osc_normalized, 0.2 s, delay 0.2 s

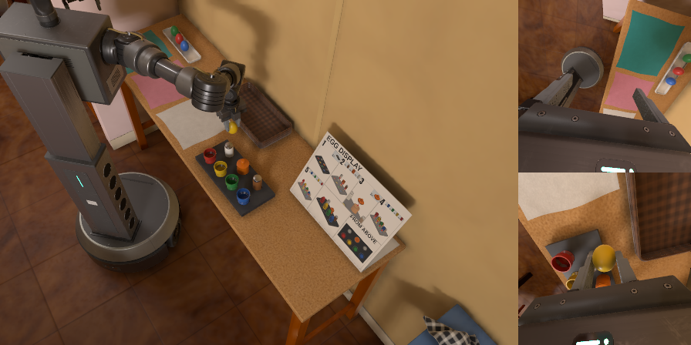R 99 -595 134, 0 0 -100, 70 -72 0, 38. L 401 105 350, 0 0 -100, 72 -70 0, 110. Camera -1042 -934 1486, 57 11 -82, 21 -98 1

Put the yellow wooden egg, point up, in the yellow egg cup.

[-0.263, 0.020, 0.004, 0.000, 0.000, 0.000, 0.34, -0.001, -0.001, 0.000, 0.000, 0.000, 0.000, -1.00]
